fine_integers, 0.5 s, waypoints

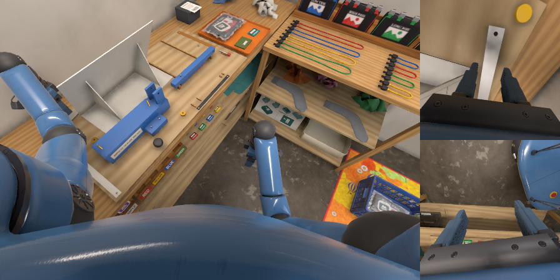R 422 -154 717, 0 0 -100, -96 28 0, 86. L 496 664 870, 0 0 -100, 35 94 0, 44. Base. Camera 94 6 1471, 46 4 -89, 9 -100 0
42233,-15430,71703,18864,-25089,31,8578,49594,66362,86987,-5532,-30912,10,4354,0,0,0

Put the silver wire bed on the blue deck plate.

42249,-15449,71684,18864,-25090,24,8578,49680,66278,82544,-5542,-30933,0,4354,15,7,-2
